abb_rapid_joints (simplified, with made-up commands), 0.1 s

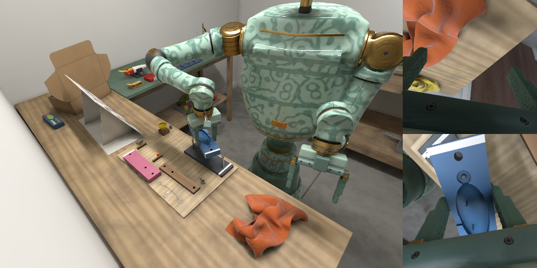R joints 78 59 -89 131 108 -104 -124, 336 -227 134, -1 0 -100, 76 -65 0, 58. L joints 15 -7 -15 129 59 -159 78, 419 156 143, 42 0 -91, 0 100 0, 110. Torso joints 404. Base. Camera 891 101 677, -66 -41 -62, -48 87 -7
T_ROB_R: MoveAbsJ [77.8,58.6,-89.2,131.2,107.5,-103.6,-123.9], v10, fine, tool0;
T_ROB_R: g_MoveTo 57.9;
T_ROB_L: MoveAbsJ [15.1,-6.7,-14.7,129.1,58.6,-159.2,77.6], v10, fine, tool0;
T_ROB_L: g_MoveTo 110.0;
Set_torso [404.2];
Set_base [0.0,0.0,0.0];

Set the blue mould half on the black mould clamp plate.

T_ROB_R: MoveAbsJ [76.6,56.8,-88.1,132.0,107.8,-104.8,-137.9], v100, fine, tool0;
T_ROB_R: g_MoveTo 49.0;
Set_base [0.1,0.0,0.0];
